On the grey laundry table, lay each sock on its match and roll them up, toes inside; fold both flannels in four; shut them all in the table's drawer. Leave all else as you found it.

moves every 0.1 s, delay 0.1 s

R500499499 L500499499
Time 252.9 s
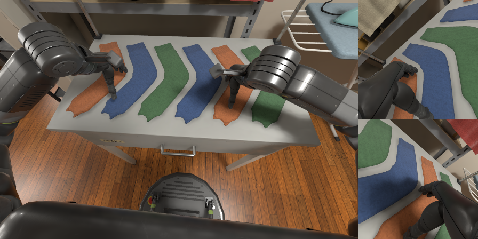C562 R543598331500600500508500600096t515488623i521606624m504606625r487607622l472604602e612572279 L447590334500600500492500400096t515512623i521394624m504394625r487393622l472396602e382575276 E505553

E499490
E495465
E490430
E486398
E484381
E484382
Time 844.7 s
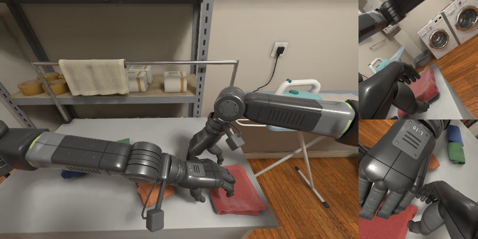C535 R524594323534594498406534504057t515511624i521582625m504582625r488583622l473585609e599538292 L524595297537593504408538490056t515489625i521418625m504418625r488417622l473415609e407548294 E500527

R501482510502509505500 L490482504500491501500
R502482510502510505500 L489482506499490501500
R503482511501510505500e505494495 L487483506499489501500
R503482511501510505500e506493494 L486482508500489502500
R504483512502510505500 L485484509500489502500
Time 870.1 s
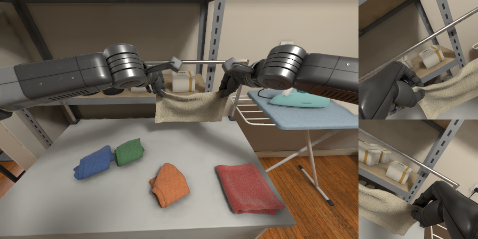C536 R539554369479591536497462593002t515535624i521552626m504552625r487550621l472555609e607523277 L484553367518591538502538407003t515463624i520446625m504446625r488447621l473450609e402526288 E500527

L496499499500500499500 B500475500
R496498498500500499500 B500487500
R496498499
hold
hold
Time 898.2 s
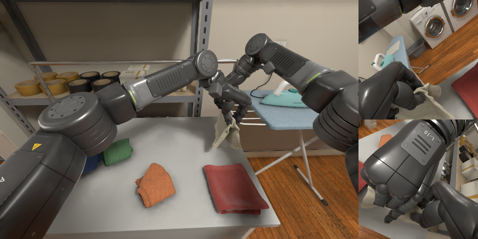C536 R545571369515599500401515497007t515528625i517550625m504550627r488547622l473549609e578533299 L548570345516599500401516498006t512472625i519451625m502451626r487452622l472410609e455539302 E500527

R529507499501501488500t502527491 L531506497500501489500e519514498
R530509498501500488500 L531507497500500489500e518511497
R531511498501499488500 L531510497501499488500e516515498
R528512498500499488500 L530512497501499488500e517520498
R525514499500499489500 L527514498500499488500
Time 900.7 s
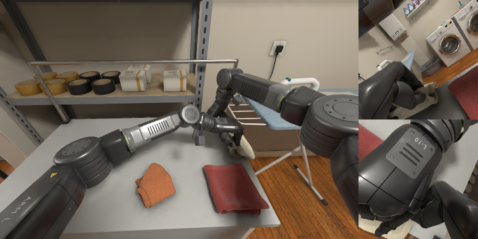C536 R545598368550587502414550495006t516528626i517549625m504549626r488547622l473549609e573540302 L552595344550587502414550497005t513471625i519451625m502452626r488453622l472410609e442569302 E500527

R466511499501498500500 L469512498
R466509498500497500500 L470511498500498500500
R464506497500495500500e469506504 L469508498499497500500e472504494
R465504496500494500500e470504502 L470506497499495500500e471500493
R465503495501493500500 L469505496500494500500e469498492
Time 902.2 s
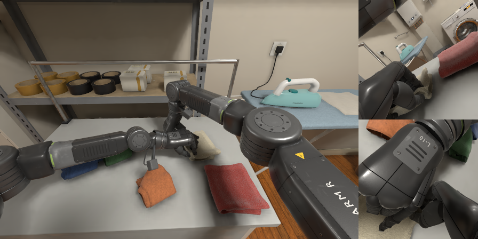C536 R501606361547587516418550472005t517529626i517549625m504548626r488547622l473549609e545548304 L513604340548586516418550473005t511471625i519451625m502452626r488453622l472410609e402563291 E500527

R497500497 L497500497e498495499
hold
hold
R501499499
R502499499500499501500t500523493i503489496m500496498r499503500l499503501 L501500499t505480494i501509496m502504497r499497501l500501500
R503498500t498507497i503503500m499508501r499514502l497512502 L501501499500500501500t504495498i502492501m501490500r498487502l499500500
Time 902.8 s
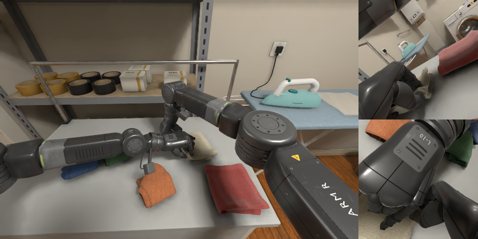C536 R499606360547587517419550470005t517529626i517549625m504548626r488547622l473549609e544550304 L511604339547587518419550470005t511471625i519451625m502451626r488453622l472410609e400560290 E500527

R504498500500500502500t497489499i502524501m499530502r498530501l498529501 L500502499499500502500t504511500i501474502m501473501r499475501l500504501
R504497500t496482499i501528501m500527500r499529500l501530499 L500502498t503518500i499469501m501474500r499473500l500504500
R503497499499500502500t497481499i501526498m501524498r501518498 L499501498499500502500t502520500i499478498m501482498r500480499l501504500
R502497499499500502500t499487499i501515498m501514498r502509498l502509498 L498500498t500511500i500489497m501489498r501492499
R500499498499500502500t500496500i500513498m500511498 L497500498500500502500i500497499r501494499
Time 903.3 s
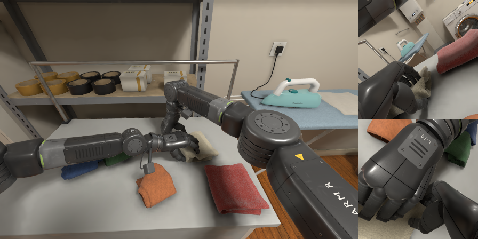C536 R500605361545588517418548469046t515514624i521573626m504575626r486579622l472581610e545549304 L510605339545588517418548470047t515484624i521420627m504424626r486423623l472415609e400559290 E500527

R499499498t500501501i500511499m500508499 L497500498500500502500t500505500m500497500r501496499
R497499497499500502500l500501500 L498499498t500506500
R497499497t500502500i500508500 L497498498499500502500t500507500
R497499498499500502500m500501501 L497498498
R497498498 L497498498499500502500
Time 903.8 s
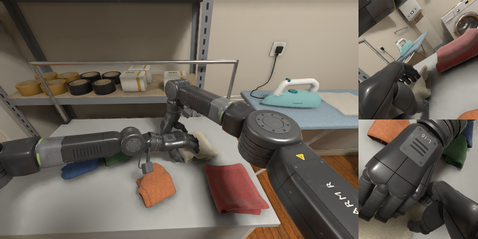C536 R499605360542589516417545469059t515511625i521584624m504586624r488583621l472585609e546549304 L508605338543589516416546469055t515488624i521417626m504418625r487417622l472415609e400557289 E500527

R497498497500500502500i500503501m500498501 L498498497
R497497497500500502500m500496501 L498497497500500502500
R498497497500500502500i500500501m500496500 L498496498
R497496497 L498495498500500502500t500500501
R497496497500500502500i500496500 L497495497t500497500
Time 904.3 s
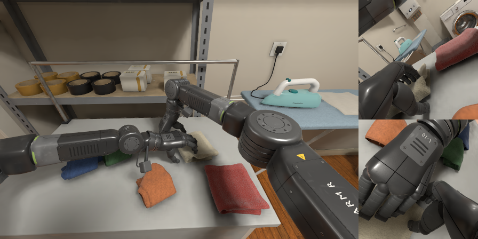C536 R497604360540590515415543468059t515512624i521587625m504583625r488583621l472585609e546549304 L507604337540590515415543469060t515492624i521417626m504418625r487417622l472415609e399555289 E500527

R497495497499500502500i500496500 L497495497499500502500
R498492498499501502500 L498494497499499502500t500497500
R499486499499503502500i500498500 L499489498499498502500
R499479500499505504500 L499485498500497501500
R500476500499506505500 L499482498500497501500
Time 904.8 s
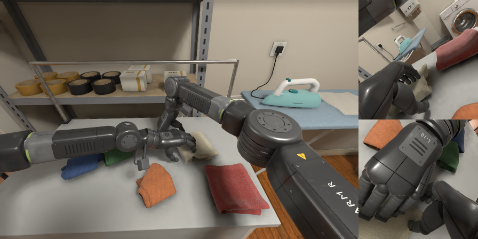C536 R495601359538592514414540469056t515512624i521583625m504582625r488583621l472585609e546548304 L505602337537592514414540467056t515489624i521417626m504418625r487417622l472415609e398551288 E500527

R501476500499508505500 L498481498500497502500
R503478500500509505500 L497480498499496502500e499480497
R504479499500510506500 L496481497499495502500e499477496
R505479499501511506500 L495480496499493501500
R506479498501512507500e523490500 L493481495500491501500
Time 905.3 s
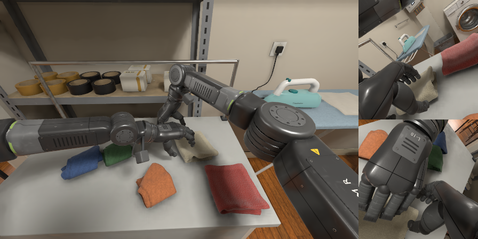C536 R495591359531595508407532480056t515512624i521582625m504582625r488583621l472585609e550544304 L503593336535593516416538462056t515489625i521417626m504418625r487417622l472415609e397542287 E500527

R508480498501513507500 L491481495500490501500
R511480497501513507500 L490481494500490501500
R513480497501514507500 L488481494499489500500
R516480497501514507500 L486481494499489500500
R519481496501514508500 L484481493499489500500
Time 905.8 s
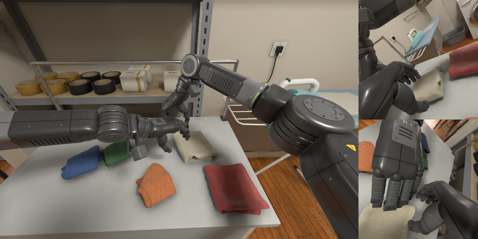C536 R499582359522598504402522501056t515512624i521582625m504582625r488583621l472585609e563540304 L498584335530593521423537449056t515489625i521417626m504418625r487417622l472415609e393535282 E500527

R521482495502514508500 L483481492500489501500
R523484495502514508500 L481483491500489501500
R524485494501513507500 L480484491500489501500
R526487494501513507500e536497487 L478485491499489501500
R527489494501513507500e535497486 L478486491499490501500
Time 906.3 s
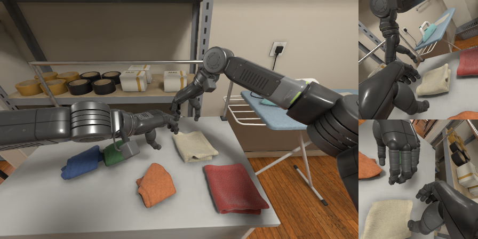C536 R508574357510599503403509524056t515512624i521582625m504582625r488583621l472585609e581539300 L489576332526593525433536435056t515489625i521417626m504418625r487417622l472415609e387534275 E500527

R529491494501513507500 L477487490499490500500e487496482
R529492493501512506500 L477489490500491500500e488495481
R528493492501511506500 L477491490500491501500e487496481
R527495492501510505500 L478493491500492501500e488501483
R527496494501510505500 L479494491499492501500
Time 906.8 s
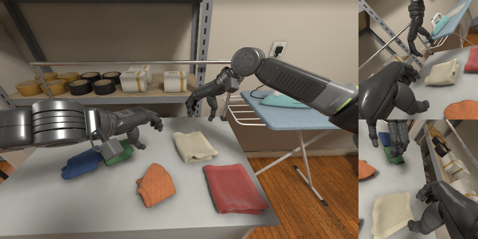C535 R520570355500600503410498543056t515512624i521582625m504582625r488583621l472585609e598538293 L477571328521594528445535425056t515489625i521417626m504418625r487417622l472415609e380532266 E500527

R525497494500509504500 L480495492499493500500
R523497494500508504500 L482495493500494501500
R517498494500505503500 L486496494500496501500
hold
hold
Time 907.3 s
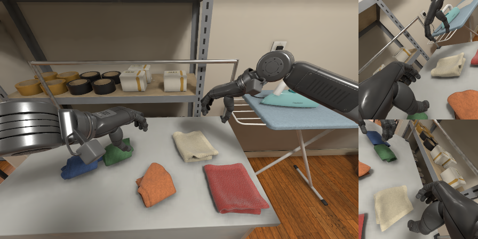C536 R532568352493600505417492556056t515512624i521582625m504582625r488583621l472585609e609540285 L468568324517594530453535419056t515489625i521417626m504418625r487417622l472415609e375533259 E500527

R500500500500500500500
hold
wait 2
R501498499 L501499498
L501499498
hold
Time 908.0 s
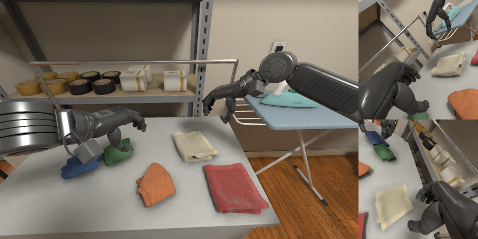C536 R532569352493600505418491556056t515512624i521582625m504582625r488583621l472585609e610540285 L468568324517594530453534418056t515489625i521417626m504418625r487417622l472415609e375533258 E500527

hold
B499500500
B493503501
B481508502
B466514503
B453519505
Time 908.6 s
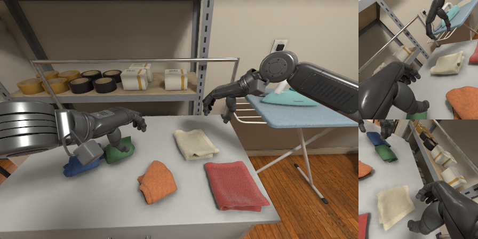C536 R532569351492600504418491556056t515512624i521582625m504582625r488583621l472585609e610540284 L468569323516594529453533418056t515488625i521417626m504418625r487417622l472415609e375533258 E500527

B445522506
B441523506
B442523506
B446521506
B454518505
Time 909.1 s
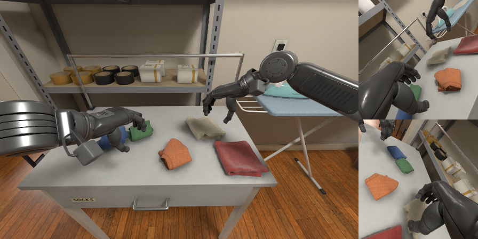C535 R532568352493600505418491556056t515512624i521582625m504582625r488583621l472585609e612540288 L468568324517594530453534419056t515488625i521417626m504418625r487417622l472415609e376533262 E500527

B465514503
B479508502
hold
hold
hold
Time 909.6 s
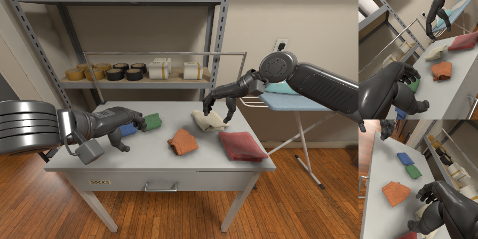C535 R533568353493600505418491556056t515512624i521582625m504582625r488583621l472585609e610541286 L468568324517594530453534419056t515488625i521417626m504418625r487417622l472415609e376533260 E500527

hold
hold
hold
hold
R501500500
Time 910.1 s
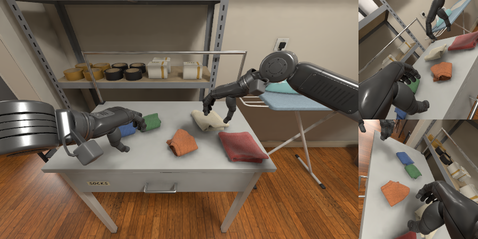C536 R532568352493600505418491556056t515512624i521582625m504582625r488583621l472585609e610540285 L468568324517594530453534419056t515488625i521417626m504418625r487417622l472415609e375533259 E500527

hold
hold
hold
E500505
E500526
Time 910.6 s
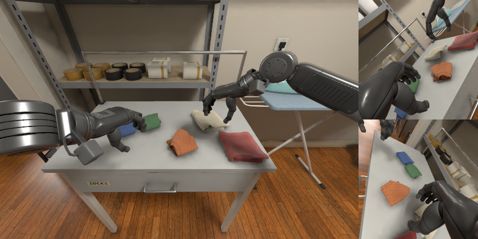C536 R532569352493600505418491556056t515512624i521582625m504582625r488583621l472585609e610541285 L468568324517594530453534418056t515488625i521417626m504418625r487417622l472415609e375533258 E500527

E500555
E500579
E500582
E500561
hold
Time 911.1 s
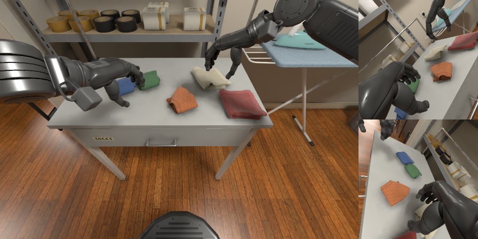C553 R532563356493600505418491556056t515512624i521582625m504582625r488583621l472585609e610535289 L468563328517594530453534418056t515488625i521417626m504418625r487417622l472415609e375528262 E500544

hold
hold
hold
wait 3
R500495498e498504502 L500495499e500504502
R500487498501500500500e496507503 L500488498501500500500e499506503
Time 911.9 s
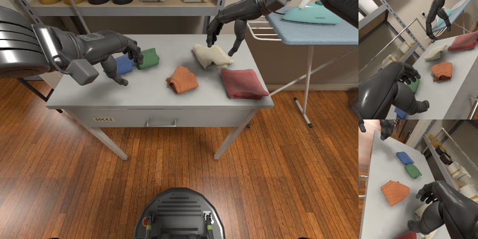C557 R532562358493600505418491556056t515512624i521582625m504582625r488583621l472585609e610534290 L468561329517594530453534418056t515488625i521417626m504418625r487417622l472415609e375526264 E500549

R500478498e493504502 L500479498e500504503
R500471498e491497501 L500472497e501497502
R500467497e488492502 L500467498e503493502
R500468498e488490502 L500468499e504491502
R500474500e490488500 L500474500e503490501
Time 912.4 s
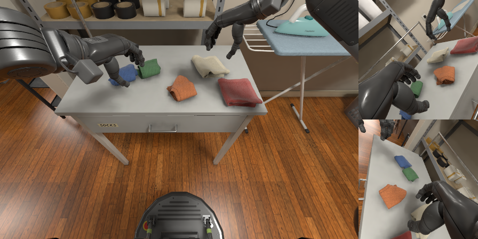C555 R532561362492600506418490556056t515512624i521582625m504582625r488583621l472585609e607543296 L468561334517594531453535419056t515488625i521417626m504418625r487417622l472415609e375536270 E500549

R500479500e492488499 L500479500e503489500
R500479500e492488499 L500479500e503489500
R501480499e492488499 L501480499e503489500
R501479499e492487499 L501478499e503490500
R500478499e491487499 L501477499e504490501
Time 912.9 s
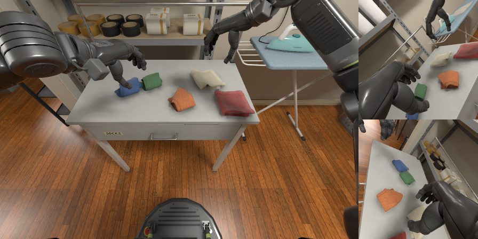C552 R532562369493600506418491556056t515512624i521582625m504582625r488583621l472585609e603549302 L467562340517594530453535419056t515488625i521417626m504418625r487417622l472415609e376543276 E500549

R500478500e489488500 L500478500e504492501
R500483500e490490500 L500483500e504494501
R500490500499500500500e490497501 L500489500499500500500e504502502
Re492503501 L500496500e504507503
R500500499 Le502508502
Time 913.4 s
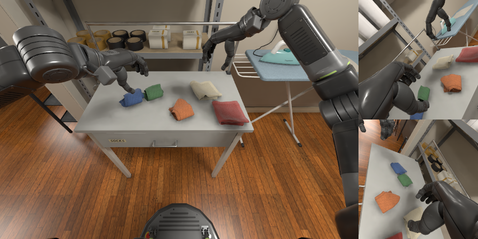C550 R532565373493600505418491556056t515512624i521582625m504582625r488583621l472585609e598557306 L467565345517594530453534419056t515488625i521417626m504418625r487417622l472415609e378552281 E500549

hold
hold
hold
L504503496501499500500t500498500i500502500m500502500r500502500l500502500
L508510494t500493500i500507500m500508500r500508500l500507500
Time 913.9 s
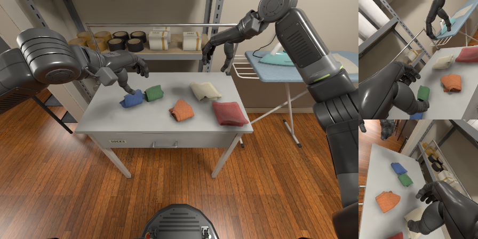C550 R532566373493600504418491556056t515512624i521582625m504582625r488583621l472585609e597559306 L467566345517594529453534418056t515488625i521417626m504418625r487417622l472415609e379554281 E500549

L511517493501499499500t500489500i500512500m500511500r500512500l500511500
L512518493502499499500t500497500i500501500m500501500r500505500l500505500
L513521492t500491498i500504499m500502499r500504500l500505500
R500498499 L514522491502499499500t500498500i500504500m500503500r500502500
L513525491502498499500t500497500i500504500m500502500
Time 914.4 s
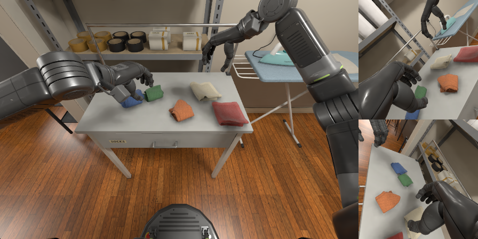C550 R532566374493600504418491556056t515512624i521582625m504582625r488583621l472585609e597558306 L472574343517593532455536418040t515480624i521425625m504425625r487427622l472425609e380559282 E500549

L513526490502498499500t500491498i500507499m500503500
L513528490502498499500t500499500i500501500m500500501
L512529490502498499500t500494499i500504499m500502500
L511532490502498499500t500504501i500498500m500501500
L509532491502498499500e505521497
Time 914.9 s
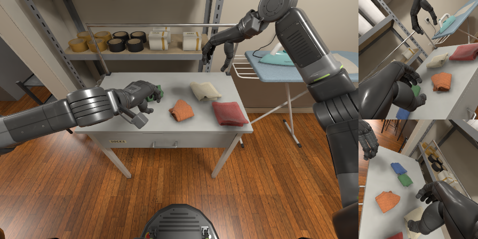C550 R532566374493600505418491556056t515512624i521582625m504582625r488583621l472585609e597558306 L478587339518592535458540418028t515473624i521432625m504429625r487429622l472427609e383568284 E500549

L507533491503498499500i500497501e504523494
L505534490505497498500e504526490
L504536489506496497500e504532486
L503536489507495497500e505533483
L503537489508494497500e507534482
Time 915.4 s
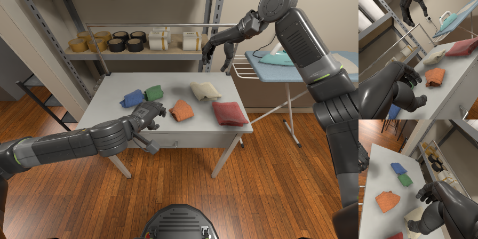C550 R532566374493600505418491556056t515512624i521582625m504582625r488583621l472585609e597558306 L481604335519589542463546419032t515476624i521429626m504429625r487429622l472427609e385580280 E500549

L503538490508494497500
L503538490508495497500
L502538492508495498500
L501537493508495497500
L501535494508495497500e510523481
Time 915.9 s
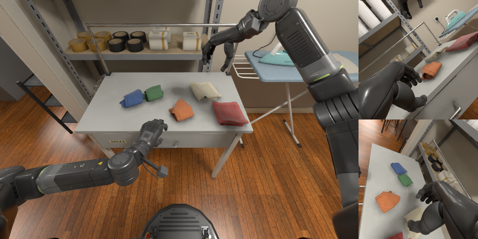C550 R532566374493600505418491556056t515512624i521582625m504582625r488583621l472585609e597558306 L483622331518582554473557423032t515476624i521429626m504429625r487429622l472427609e389596270 E500549

L500535496508495497500e510520483
L500534497509495498500e512520485
L499533498510495498500e512519485
L499531498510496498500
L498529499510496498500
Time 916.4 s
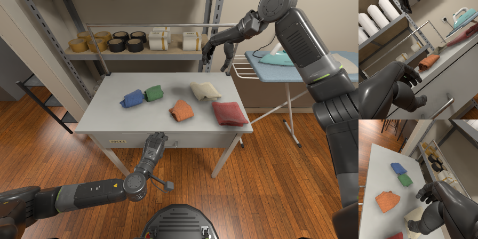C550 R532566374493600504418491556056t515512624i521582625m504582625r488583621l472585609e597558307 L483639330517573566482568429032t515476624i521429626m504429625r487429622l472427609e394607262 E500549

L497528499509496498500
L497526500508496498500
L497524501507497498500
L497521501507498498500
L497518500506498499500
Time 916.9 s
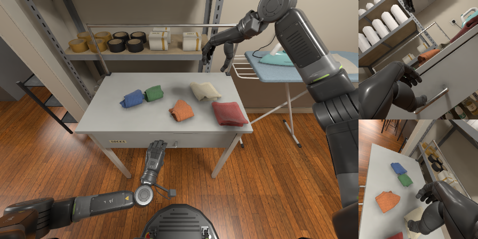C550 R532566374493600505418491556056t515512624i521582625m504582625r488583621l472585609e597559307 L482652330514562577488579439032t515476624i521429626m504429625r487429622l472427609e401614257 E500549

L498511500
hold
hold
hold
hold
hold
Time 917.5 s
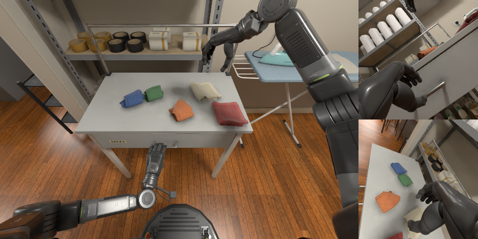C550 R532566374493600505418491556056t515512624i521582625m504582625r488583621l472585609e597558307 L481657331514558581490582443032t515476624i521429626m504429625r487429622l472427609e403616257 E500549

L499499501
hold
hold
L499499499
hold
hold
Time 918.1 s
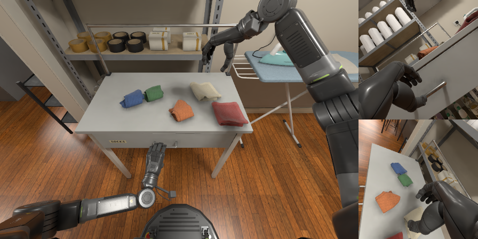C550 R532566374493600505418491556056t515512624i521582625m504582625r488583621l472585609e597559307 L481657331514558581490582443032t515476624i521429626m504429625r487429622l472427609e403616257 E500549

L501501502
L502504505
L502506509e507502508
L502507510e508502509
L502508511
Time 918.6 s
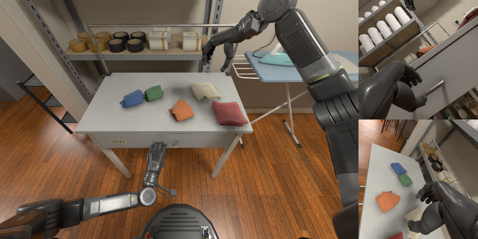C550 R532566374493600505418491556056t515512624i521582625m504582625r488583621l472585609e597558307 L481659334513558581490582443032t515476624i521429626m504429625r487429622l472427609e405616258 E500549

L504509511500500500500
L503508511
L503508511
L502507509
L502506507
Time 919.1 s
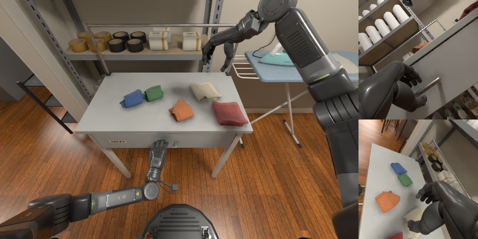C550 R532566374493600505418491556056t515512624i521582625m504582625r488583621l472585609e597558307 L483664339513557581490582443032t515476624i521429626m504429625r487429622l472427609e409618261 E500549

L501503504
hold
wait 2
Lt500496500i500506500m500505500r500505500l500505500
hold
Lt500496500i500506500m500505500r500505500l500505500
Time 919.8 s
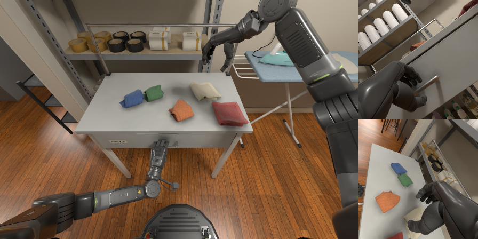C550 R532566374493600505418491556056t515512624i521582625m504582625r488583621l472585609e597558307 L483665341513558581490582443029t515475624i521431626m504431625r487430622l472429609e411618262 E500549

Lt500496500i500506500m500505500r500505500l500506500
Li500506500m500505500r500505500l500506500
Lt500497500i500506500m500505500r500505500l501506500
Lt499497500i500506500m500505500r500505500l501506500
Lt499496500i500506500m500505500r500505500l500506500
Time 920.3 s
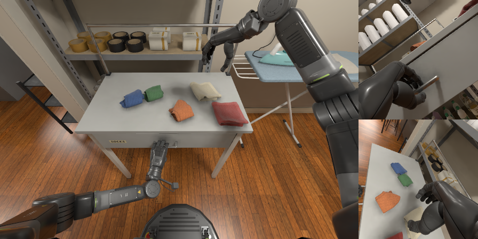C550 R532566374493600505418491556056t515512624i521582625m504582625r488583621l472585609e597558307 L483665341513558581490582443014t516469624i521441626m504439625r487439622l472438609e411618262 E500549

Lt500496500i500507499m500505500r500505500l500506500
Lt500501500i500502499m500505500r500505500l500505500
Lt500501500m500505500r500505500
Lt501492498i500507498m500501499r500507500l500504500
Lt502478493i499514495m500503497
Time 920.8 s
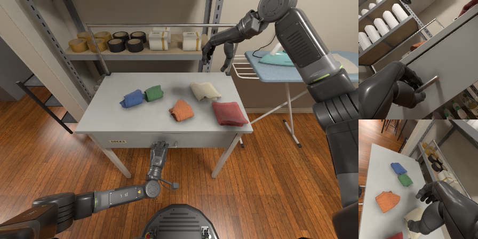C550 R532566374493600505418491556056t515512624i521582625m504582625r488583621l472585609e597558306 L483665341513558581490582443008t515468624i521444626m504447626r487447622l472447610e411618262 E500549

Lt504468486i498520492m501506496
Lt504467484i498522490m501508496r501506497
Lt503467484i496522490r502507497l501503499
hold
Li497522490
hold
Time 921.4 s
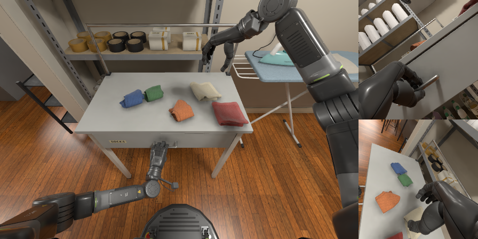C550 R532566374493600505418491556056t515512624i521582625m504582625r488583621l472585609e597558306 L483665341513558581490582443001t516464624i522446626m505448624r488452622l472450610e411618262 E500549

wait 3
Ll502503499
hold
hold
L500497496i498522489m500506497l503502499
L500498494
L500498493
L501498491
L501497489
L501498488
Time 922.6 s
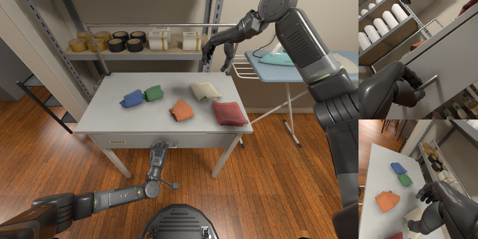C550 R532566373492600504418491556056t515512624i521582625m504582625r488583621l472585609e597558306 L483665340513558581489582443001t516464624i521446626m505448624r488451622l473450610e410618261 E500549

L500498487
L500498486m500505497r501506496
L500498485
L500497484
L500497483
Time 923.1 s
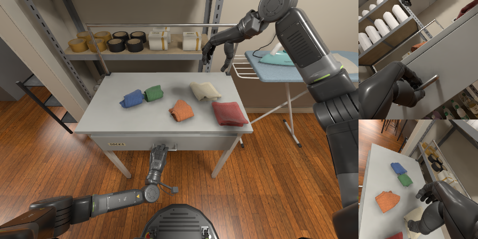C550 R532566373492600504418491556056t515512624i521582625m504582625r488583621l472585609e597558306 L483665336513558581489582443001t516464624i521446626m505448624r488451622l473450610e409618259 E500549

L500497481
L500498481
L500498480
L500497481i498523489m500505498r501505497l501503499
L500497482e497500495
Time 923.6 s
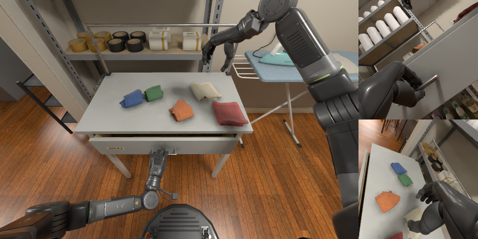C550 R532566373492600504418491556056t515512624i521582625m504582625r488583621l472585609e597558306 L483665330513558581489582443001t516464624i521446626m505448624r488451622l473450610e408619256 E500549

L500497487
hold
hold
hold
L500497491
L500498487
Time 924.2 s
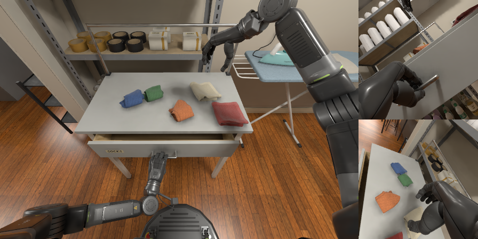C550 R532566374492600504418491556056t515512624i521582625m504582625r488583621l472585609e597558306 L483665326513558581489582443001t516464624i521446626m505448625r488451622l472450610e407619255 E500549

L500498483
L500497481t502469485m500504498l502503498
L500498479
L500498478
L500498477
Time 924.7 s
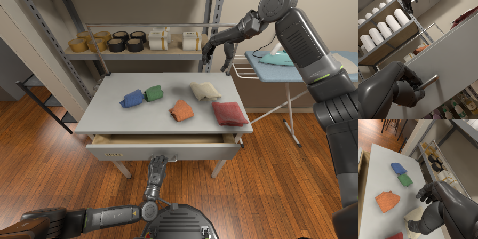C550 R532566373492600504418491556056t515512624i521582625m504582625r488583621l472585609e597558306 L483665321514558581489582443001t516464624i521446626m504448625r488451622l472450609e407619252 E500549

L500497476
L500497475
L500498474
L500498473
L500498473e498501491
